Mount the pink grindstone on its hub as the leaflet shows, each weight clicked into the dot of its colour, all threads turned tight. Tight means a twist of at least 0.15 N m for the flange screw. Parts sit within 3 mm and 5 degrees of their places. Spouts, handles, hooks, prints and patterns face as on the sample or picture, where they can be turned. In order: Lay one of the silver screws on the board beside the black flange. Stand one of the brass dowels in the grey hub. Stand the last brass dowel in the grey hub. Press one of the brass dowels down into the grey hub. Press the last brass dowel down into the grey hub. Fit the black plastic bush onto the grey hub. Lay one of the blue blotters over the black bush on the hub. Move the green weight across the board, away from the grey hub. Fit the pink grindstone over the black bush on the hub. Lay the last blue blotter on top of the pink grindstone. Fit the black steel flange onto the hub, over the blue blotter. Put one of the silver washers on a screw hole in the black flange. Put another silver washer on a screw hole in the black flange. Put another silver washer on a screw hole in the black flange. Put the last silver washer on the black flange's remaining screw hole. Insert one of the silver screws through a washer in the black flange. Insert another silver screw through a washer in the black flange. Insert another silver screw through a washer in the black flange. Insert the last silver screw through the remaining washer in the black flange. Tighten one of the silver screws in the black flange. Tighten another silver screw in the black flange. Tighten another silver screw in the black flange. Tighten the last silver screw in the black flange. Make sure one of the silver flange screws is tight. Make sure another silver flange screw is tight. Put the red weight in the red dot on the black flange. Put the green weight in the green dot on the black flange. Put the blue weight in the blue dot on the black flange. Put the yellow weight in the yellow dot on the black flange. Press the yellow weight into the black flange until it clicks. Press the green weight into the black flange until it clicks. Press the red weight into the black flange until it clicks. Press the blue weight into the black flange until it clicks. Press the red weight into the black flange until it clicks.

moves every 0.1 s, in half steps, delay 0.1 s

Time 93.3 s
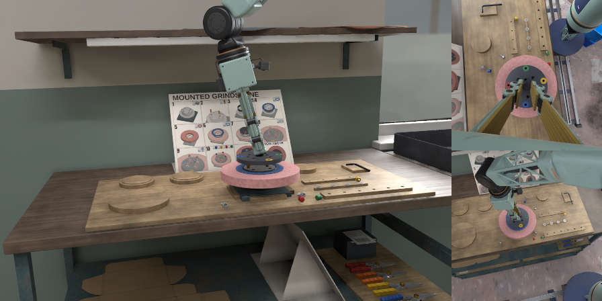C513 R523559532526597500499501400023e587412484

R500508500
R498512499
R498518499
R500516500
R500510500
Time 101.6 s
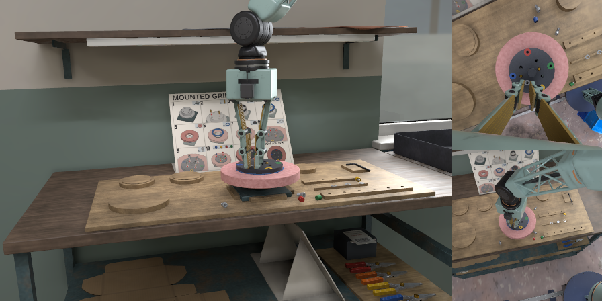C513 R519568523499600500596501472015e596404479

R500500500500500500510
R500500500500500500506
hold
hold
hold
hold
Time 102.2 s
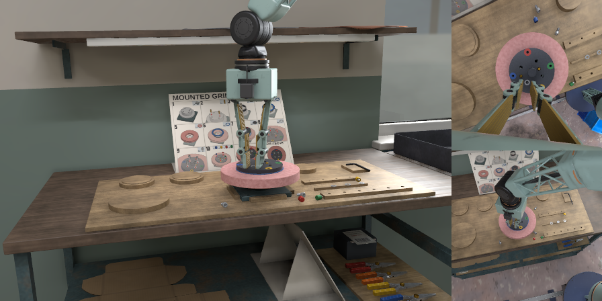C513 R519567523500600500596500472021e596404479

R500498500
R500490500
R506474500500504500500
R520454504500510500503
R544448509500522500500
R573456516500540500500
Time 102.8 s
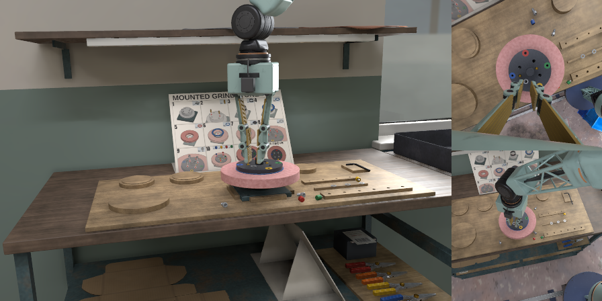C513 R520564523500600500595500470021e599402478

R600476520498554499500
R619492525498564499500
R627512526499568497500
R629530527500568496500
R622550524500564496500
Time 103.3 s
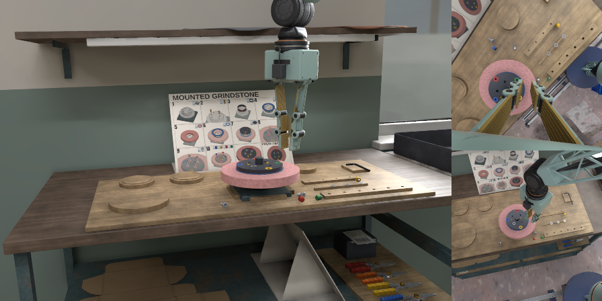C513 R548557529498600500568501426024e618392478

R610566522500560496500
R586572517500546496500
R556564511501530496500
R530546505501516496500
R510526502
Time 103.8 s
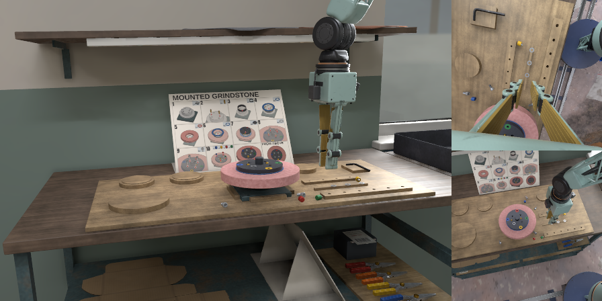C513 R573573534498600499526500403024e624392487

R502512501
hold
hold
hold
hold
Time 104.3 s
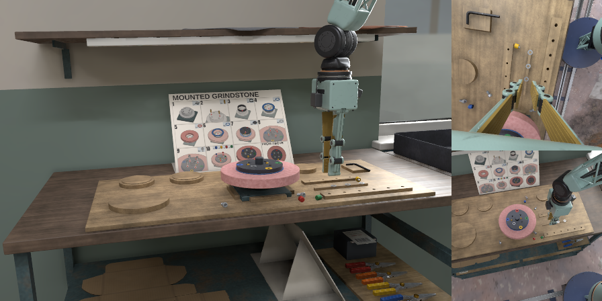C513 R574576535499600500524500403024e622394489

hold
R500504500
R500510500
R499522502
R499532502
R501540503
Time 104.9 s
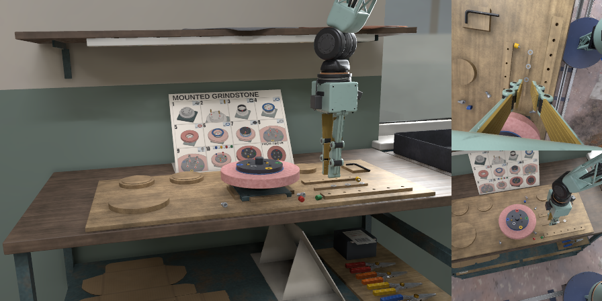C513 R574579535500600500524500403024e621395490

R501538503
R499524504
R499512502
hold
hold
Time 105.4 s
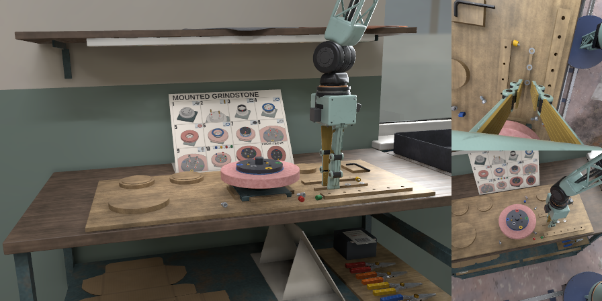C513 R574586535500600500524500403024e616399495

hold
R500500500501500498486
hold
hold
R500500500
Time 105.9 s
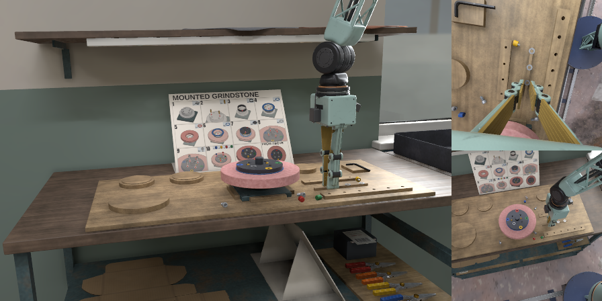C513 R574587535500600500524500403015e616399495

hold
hold
R500500500500500500494
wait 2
R496492499500496500500
R488480497500488500500
R471456493500470500500
R452434490500450500500
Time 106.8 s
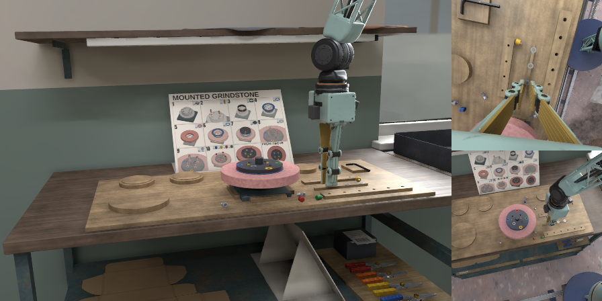C513 R573583535500600500530500405015e617398493

R435420485500432500500
R423420483498420499500
R417444482498416499500
R417468482497414501500
R417490482497414503500
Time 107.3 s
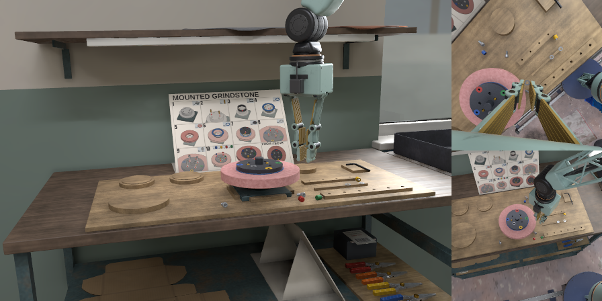C513 R554565531501600501584499445015e617393482

R419498483497414503500
R422502484499422504500
R432502486499432502500
R453500488501450503500
R472504493500470504500
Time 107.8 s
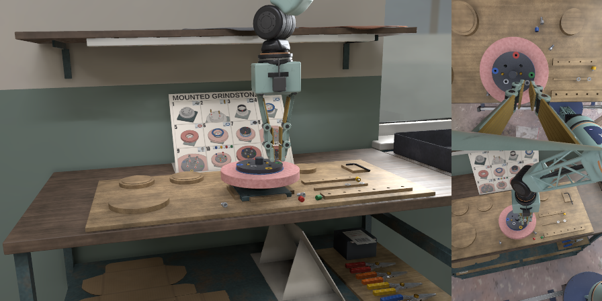C513 R534564526502600500599498514015e606398480

R488502497499486504500
R496500500
hold
hold
hold
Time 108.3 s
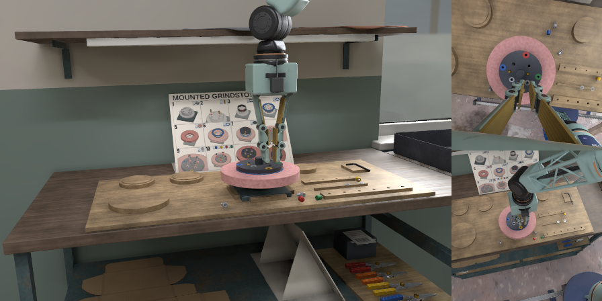C513 R531564526500600500597500524015e604399480

R501502498
R500506500
R500512500
R500516500
R501512498
R500508500
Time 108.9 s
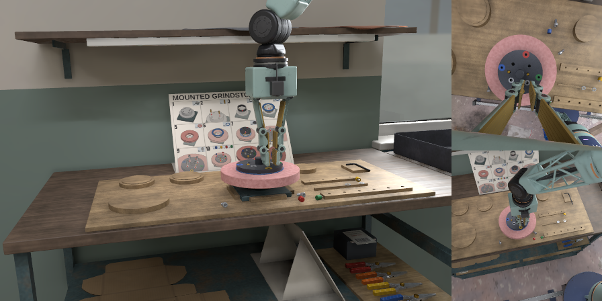C513 R531567526500600500597500523015e603400480

hold
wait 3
R500500500500500500510
R500500500500500500506
hold
hold
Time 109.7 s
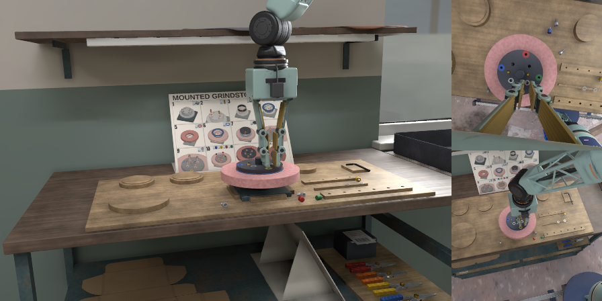C513 R531568526500600500597500523017e603401481

R500500500
R506494500500504500500
R516486502500512500500
R540470507500532500500
R565460515500550500503
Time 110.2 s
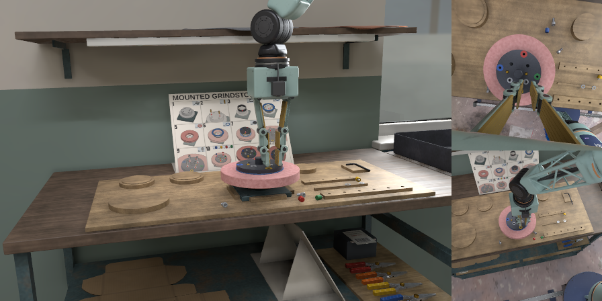C513 R533566526500600500598500520021e604399480

R591464521500568500503
R603482523500580500503
R612494522501584498500
R613502523499586497500
R613516523499586497500
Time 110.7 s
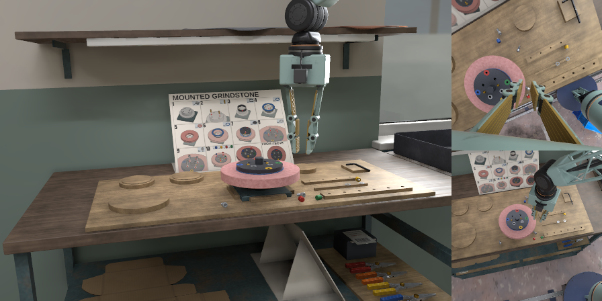C513 R557560531498600500590502457024e622390479

R611532524500584496500
R603554521500580496500
R591570519500570496500
R566570513500550494500
R540556507502530494500
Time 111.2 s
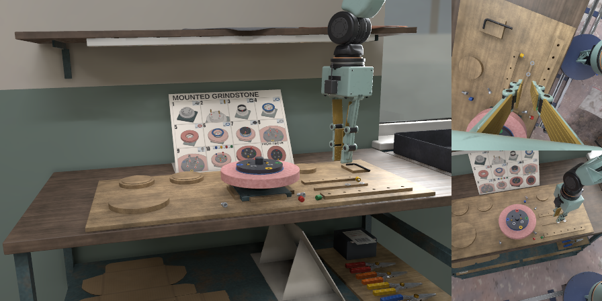C513 R584570537498600499537500407024e632389487

R517538505501512496500
R506520502
R500506500
R498502499501500498500
hold
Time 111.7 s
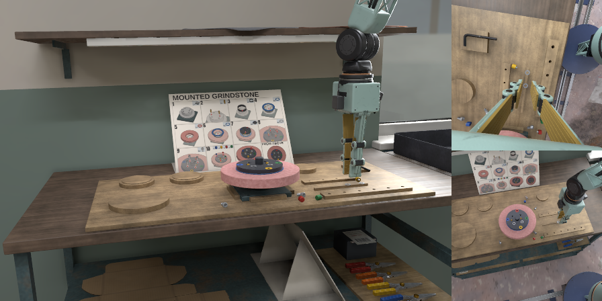C513 R590579538499600500524500403024e629393493

hold
hold
R502504501
R501508503
R499516504
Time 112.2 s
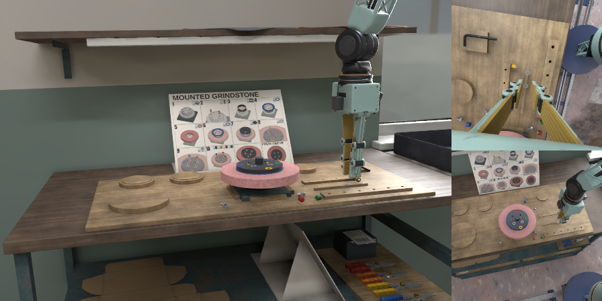C513 R590579538500600500523500403024e629393493

R499522504
R499528502
R500526500
R500520500
R499510502
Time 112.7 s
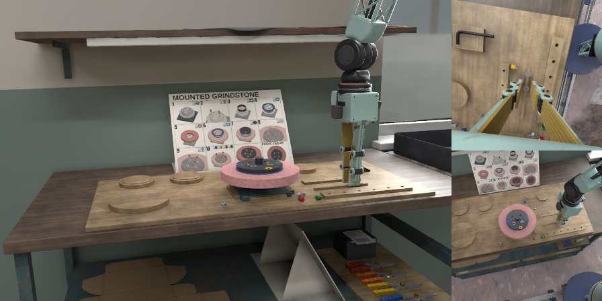C513 R590585539500600500523500403024e625396497

hold
R500500500
R500500500500500500486
R500500500
hold
hold
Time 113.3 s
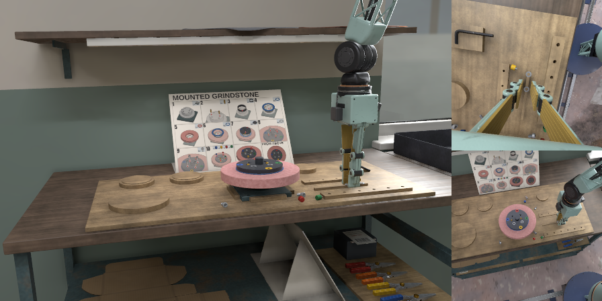C513 R590587539500600500523500403023e625397498

hold
hold
R496494500500498500494
R485484500500496500500
R461464502500490500500
R437444503500484500500
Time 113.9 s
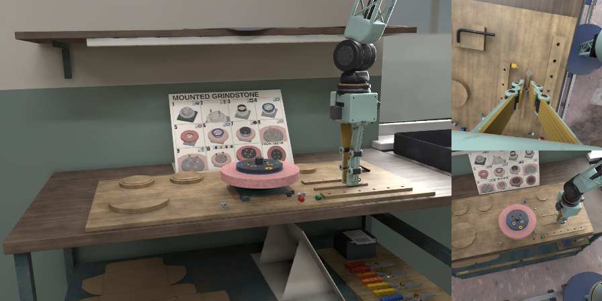C513 R588585539500600500525500403015e625396497

R409426503500478500500
R391422504500472500500
R380436504500470500500
R377458505499470502500
R376480505499470504500
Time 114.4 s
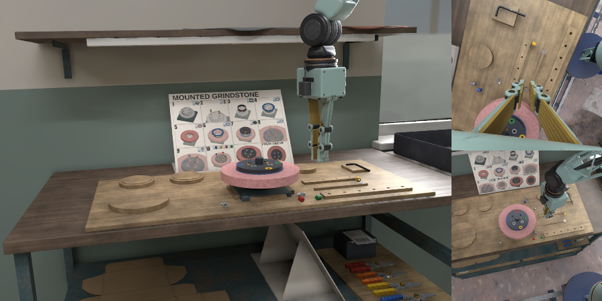C513 R564567540502600501545500411015e620394487

R379494506499470504500
R393502505500472504500
R411504503500478506500
R439504502500484506500
R465504501500490504500
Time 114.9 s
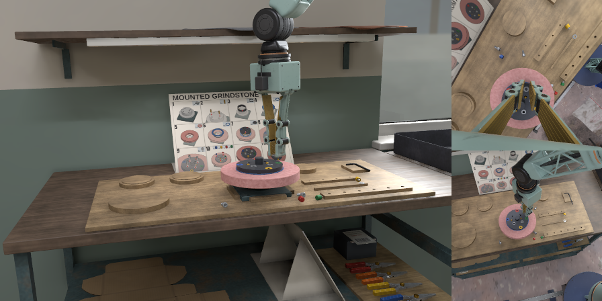C513 R535564541502600500566499425015e605402488

R487502501
hold
hold
hold
hold
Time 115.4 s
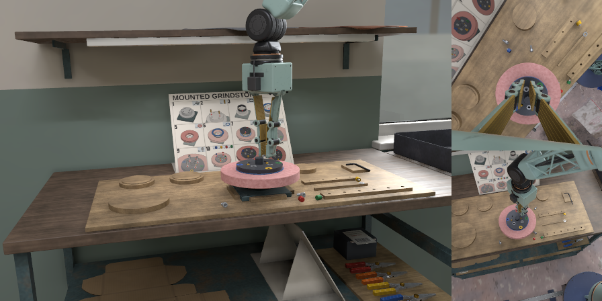C513 R530564541500600500569500428015e603404488

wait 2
R498502499
R498506499
R500512500
R501516498
R498512499
R498506499
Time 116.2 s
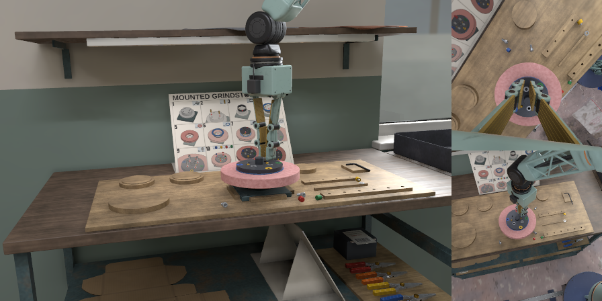C513 R530567541500600500569500428015e602405489

R500502500
hold
hold
R500500500500500500510
R500500500500500500506
hold
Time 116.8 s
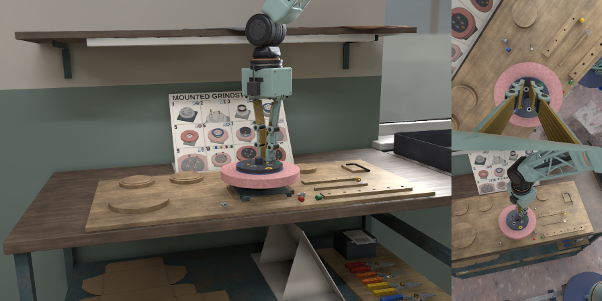C513 R530568541500600500569500428015e601405489

hold
R504498500
R511490500500502500500
R534478501500508500500
R565464500500514500500
